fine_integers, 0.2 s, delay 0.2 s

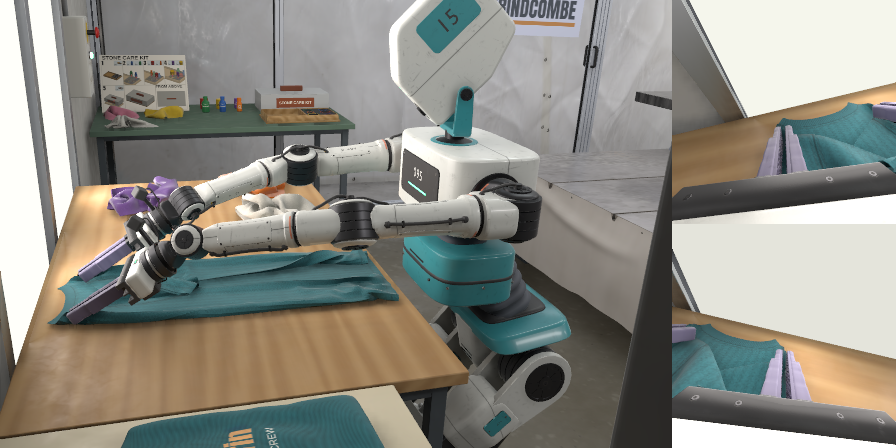R 852 -100 19, 84 11 -53, 13 -99 0, 7. L 854 91 20, 83 -11 -54, -13 -99 1, 7. Base. Camera 688 1273 606, -26 -91 -34, -96 26 3
85241,-10001,1918,-26889,-1763,-14980,722,85393,9133,1993,26939,-1748,14681,709,0,0,0

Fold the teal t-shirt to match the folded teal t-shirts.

85192,-9806,1032,-27031,-1773,-14793,740,85270,8817,1215,27074,-1779,14458,799,-8,-5,-3
